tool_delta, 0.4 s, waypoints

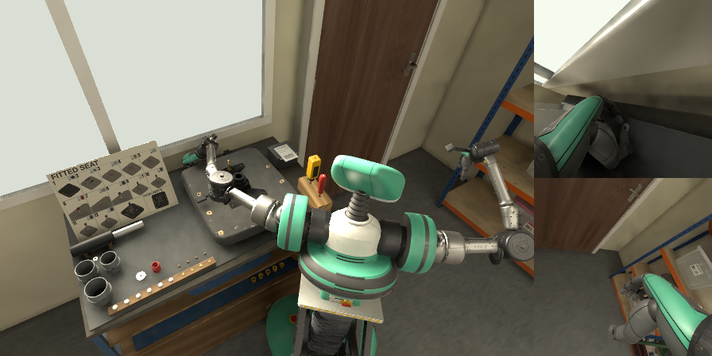R 803 899 957, 13 99 -5, 33 0 94, 62, tips 15 9 124, 21 85 126, 4 86 125, -12 86 122, -28 87 110. L -352 1148 1200, -5 100 -8, 97 3 -23, 4, tips 17 -32 107, 18 -59 108, 6 -44 66, -10 -40 59, -21 -40 53. Base. Camera 1914, 1 71 71, 100 -2 0

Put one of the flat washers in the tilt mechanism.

R500500500500500500501t500500500i500500500m500500500r500500500l499502499 L503500499500500500507t500503500i499494500m500500505r500501503l501502504 B500500500
